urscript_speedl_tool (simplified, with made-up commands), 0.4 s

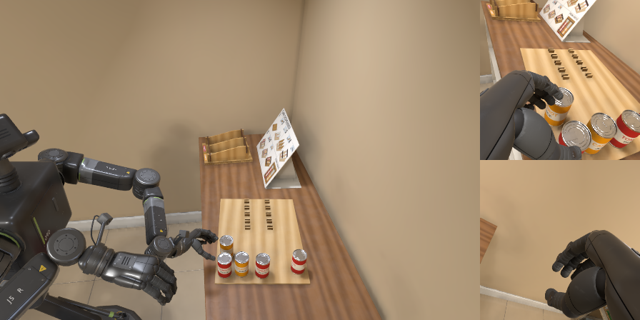R -167 647 438, 42 91 -4, 90 -42 -9, 24, tips 16 27 124, 21 67 125, 4 66 125, -13 67 121, -28 69 109. L -88 919 790, 77 64 1, -2 5 -100, 69, tips 15 -5 124, 21 -89 126, 4 -89 125, -12 -90 122, -27 -89 109. Base. Camera 1843, 1 56 83, 100 -1 0

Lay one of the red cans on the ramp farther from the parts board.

right: speedl(in_tool([-0.001, -0.001, 0.000, 0.00, 0.00, 0.00]), a=5)
right: rq_move(190)
right: set_thumb([0.000, 0.000, 0.000])
right: set_index([0.000, 0.000, 0.000])
right: set_middle([0.000, 0.000, 0.000])
right: set_ring([0.000, 0.000, 0.000])
right: set_little([0.000, 0.000, 0.000])
left: speedl(in_tool([-0.076, 0.018, 0.086, 0.15, 0.26, -0.20]), a=5)
left: rq_move(70)
left: set_thumb([0.000, 0.000, 0.000])
left: set_index([0.000, 0.000, 0.000])
left: set_middle([0.000, 0.000, 0.000])
left: set_ring([0.000, 0.000, 0.000])
left: set_little([0.000, 0.000, 0.000])
set_base([0.000, 0.000, 0.000])
